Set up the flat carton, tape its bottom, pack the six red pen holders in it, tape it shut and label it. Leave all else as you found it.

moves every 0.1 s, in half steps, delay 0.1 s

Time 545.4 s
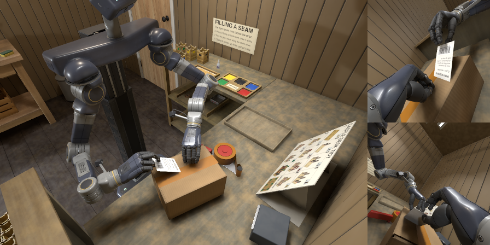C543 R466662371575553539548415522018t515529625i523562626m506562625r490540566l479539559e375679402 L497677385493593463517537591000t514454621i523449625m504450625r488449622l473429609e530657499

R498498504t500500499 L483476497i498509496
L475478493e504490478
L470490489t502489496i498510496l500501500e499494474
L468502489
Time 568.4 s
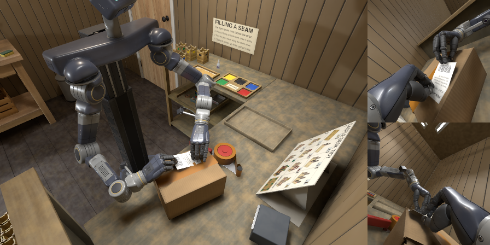C543 R485672381579542544539409517003t516524623i521542622m505542621r490543556l478542551e383683404 L506678389493592462517538591000t515453622i522447626m504451624r487449622l472410609e528661505

Rt499496501i501516503m501517504l500499503
Ri501513502m501515503r500498507l501498506
Ri501509501m501509502l501499504
Rt499500500r500499505l501499504
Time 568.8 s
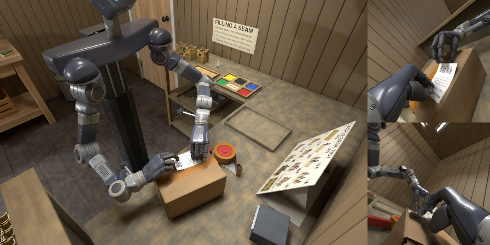C543 R485672381579542544539409517025t515519624i522558625m506560624r490541562l479540556e383683404 L506678389493592462517538591000t515453622i522447626m504451624r487449622l472410609e528661505

R500502500t499501500i501504500r500500502l500500502
Rm500501500r500500502 L497512500
Rt499501500l500500501
hold
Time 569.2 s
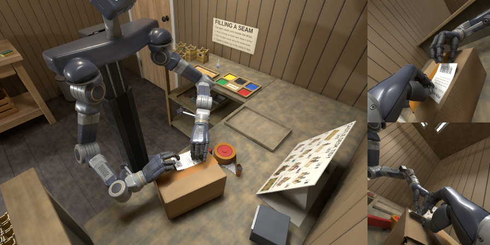C543 R485672381579542544539409517027t515521624i524563625m506563625r490540565l479539559e383683404 L506678389493592462517538591000t515453622i522447626m504451624r487449622l472410609e528661505

R500502500t499501500
L497510500
hold
R500502500
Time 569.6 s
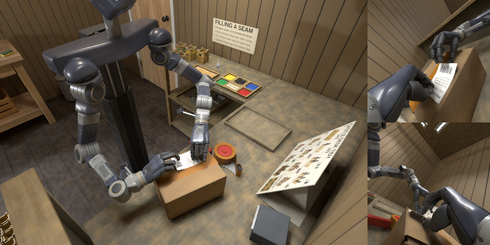C543 R485672381579542544539409517026t515522624i524563625m506563625r490540566l479539560e383683404 L506678389493592462517538591000t515453622i522447626m504451624r487449622l472410609e528661505

Rt498499500
hold
Rt498498500 L498508501
hold
Rt498497500
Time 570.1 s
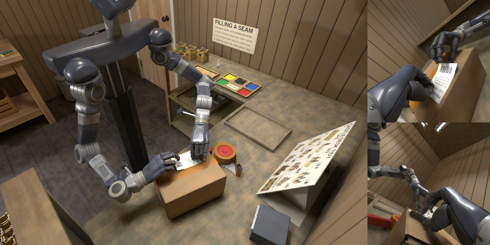C543 R485673380579542544539410517025t515523624i524563625m506563625r490540566l479539560e383683404 L506678389493592463517538591000t515453622i522447626m504451625r487449622l472410609e528661505

hold
R498502501
Rt498496500
Rt498496501
hold
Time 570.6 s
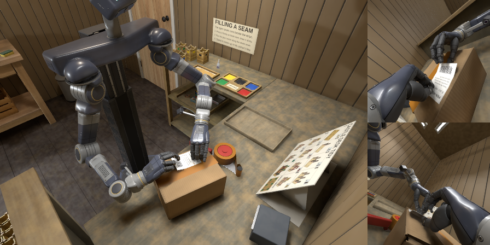C543 R485673381579542544539409517025t515523624i524563625m506563625r490540566l479539560e383683405 L506678389493592463517538591000t515453622i522447626m504451625r487449622l472410609e528661505

hold
hold
hold
R497500500t498495500
R494498499
